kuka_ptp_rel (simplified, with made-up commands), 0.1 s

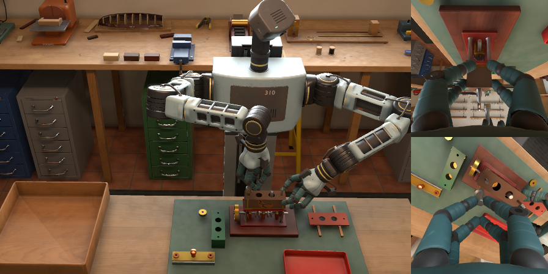R joints 112 21 -95 91 -70 92 126, 452 -31 1083, 0 1 -100, -55 84 1, 5, tips 19 -9 131, 19 12 132, -19 5 130, -19 -5 130. L joints 89 63 -96 119 -65 51 45, 413 88 981, 0 -67 -74, 100 0 0, 15, tips 19 18 129, 19 -13 128, -19 -27 131, -19 26 131. Torso joints 697. Base. Camera 1526 -147 2026, -81 -2 -59, -2 100 0

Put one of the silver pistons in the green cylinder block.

R: PTP_REL {A1 -1.12, A2 3.17, A3 -1.06, A4 2.84, A5 -1.51, A6 -1.34, A7 -0.62}
R: GRIP(0.0)
L: PTP_REL {A1 0.00, A2 0.07, A3 0.01, A4 0.05, A5 0.02, A6 0.00, A7 -0.04}
L: GRIP(4.6)
L: SET_thumb({thumb_x 0.0, thumb_y -8.8, thumb_z -3.0})
L: SET_index({index_x 0.0, index_y 12.7, index_z -6.2})
L: SET_middle({middle_x 0.0, middle_y 12.4, middle_z -6.7})
L: SET_ring({ring_x 0.0, ring_y -12.6, ring_z -6.8})
